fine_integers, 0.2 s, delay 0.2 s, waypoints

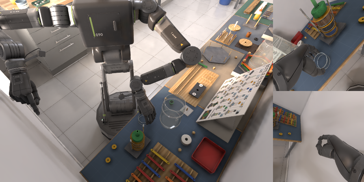R 438 -303 312, 17 4 -98, 96 21 18, 0, tips 32 78 95, 29 110 122, 6 40 64, -10 37 59, -22 37 54. L 401 164 28, 0 1 -100, -90 -44 -1, 58, tips 15 -12 125, 21 -86 126, 4 -84 125, -13 -79 122, -28 -81 109. Base. Camera 865 92 893, -61 4 -79, 9 100 -2
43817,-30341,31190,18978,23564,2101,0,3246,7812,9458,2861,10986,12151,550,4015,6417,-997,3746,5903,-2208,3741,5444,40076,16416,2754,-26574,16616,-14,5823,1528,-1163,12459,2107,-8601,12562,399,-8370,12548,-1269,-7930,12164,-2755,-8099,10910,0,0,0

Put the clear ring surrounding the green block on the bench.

43837,-30279,31182,19006,23564,2113,0,3244,7827,9437,2858,11003,12144,549,3988,6496,-1004,3767,5906,-2170,3754,5517,40111,16439,3358,-26620,16568,-6,6414,1519,-917,12456,2131,-8945,12559,395,-8782,12547,-1269,-8237,12164,-2759,-8530,10911,85,-29,6
